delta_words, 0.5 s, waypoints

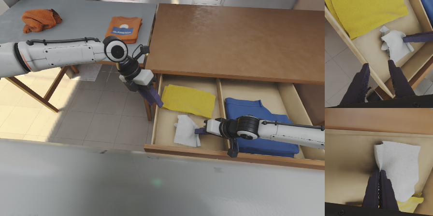R 173 641 235, -38 88 27, -90 -42 10, 3. L -28 492 307, 41 90 -14, 76 -43 -49, 41. Base. Head 6 60. Camera 668, 0 87 50, 100 0 0

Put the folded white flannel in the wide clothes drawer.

R right 0 open 3 L right 62 down 96 near 1 tipnear 9 ccw 23 tipright 9 open 3 B500500500
